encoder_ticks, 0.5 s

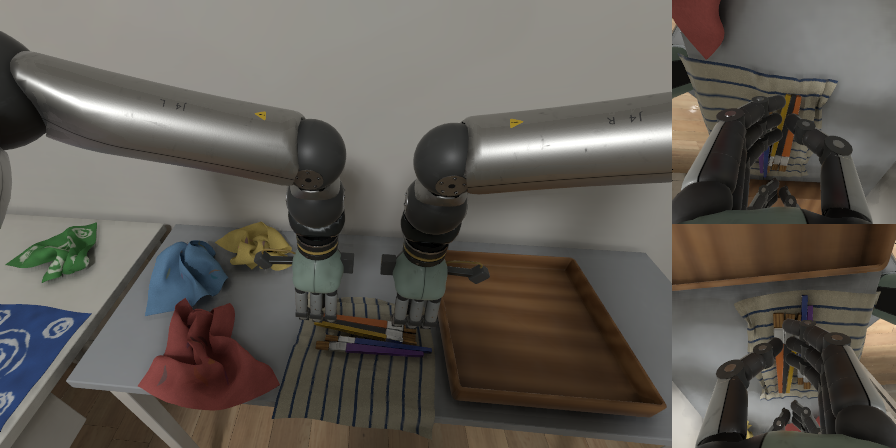R joints 116 23 -114 112 -69 17 -3, 474 -89 68, 0 -1 -100, -100 1 0, 2, tips 0 -10 144, 23 8 146, 0 10 147, -23 8 146. L joints 115 19 -112 109 -70 18 -2, 474 65 66, -1 1 -100, 100 -1 -1, 3, tips 0 10 144, 23 -8 146, 0 -10 147, -23 -8 146. Torso joints 615. Base. Camera 139 7 550, 75 7 -65, 9 -100 0
3369,2306,752,3317,1257,2245,2018,2,0,-10,144,23,8,146,0,10,147,-23,8,146,3353,2266,770,3290,1252,2249,2024,3,0,10,144,23,-8,146,0,-10,147,-23,-8,146,615,0,0,2048

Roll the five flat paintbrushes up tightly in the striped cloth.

3353,2298,733,3241,1257,2277,1948,15,0,-17,145,23,15,146,0,15,147,-23,13,146,3338,2253,747,3199,1251,2285,1945,14,0,17,144,23,-14,147,0,-15,147,-23,-14,147,615,0,0,2048
